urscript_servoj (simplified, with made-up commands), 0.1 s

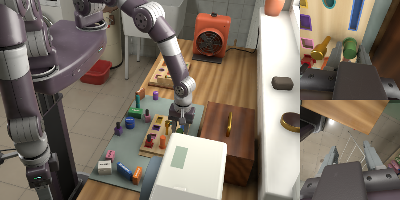R joints 58 31 26 110 0 13 -94, 234 -470 1062, 0 0 -100, 57 -82 0, 60. L joints -20 68 31 51 0 30 111, 496 27 909, 0 0 -100, 100 2 0, 38. Torso joints 925. Base. Camera 635 -853 1722, -23 77 -60, 95 30 1
right: servoj([1.0187, 0.5436, 0.4454, 1.9285, 0.0052, 0.2217, -1.6348])
right: rq_move(92)
left: servoj([-0.3532, 1.1807, 0.5436, 0.8936, 0.0017, 0.5265, 1.9407])
left: rq_move(153)
set_torso([0.925])
set_base([0.000, 0.000, 0.0000])

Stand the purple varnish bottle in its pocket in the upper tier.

right: servoj([1.0195, 0.5436, 0.4457, 1.9287, 0.0061, 0.2211, -1.6362])
left: servoj([-0.3539, 1.1300, 0.5555, 0.9281, 0.0015, 0.5309, 1.9417])
set_base([0.000, 0.000, -0.0001])
